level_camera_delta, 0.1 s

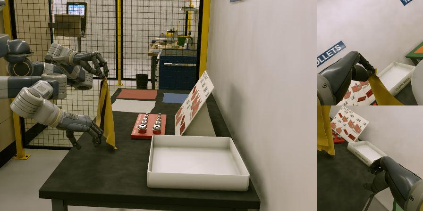R -223 411 994, 19 94 29, 92 -27 29, 37, tips 15 20 124, 21 72 125, 4 73 125, -12 73 122, -28 76 109. L -210 236 1251, 65 71 -28, -65 71 27, 0, tips 13 -46 122, 22 -43 123, 6 -54 126, -10 -43 56, -22 -42 51. Base. Camera 554, 1 27 96, 100 -2 0

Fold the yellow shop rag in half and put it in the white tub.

R501499523511501508497t500501500i500500500m500499499r500499500l500500500 L500501500t507469482i496513493m498521487r500500500l500500500 B500500500
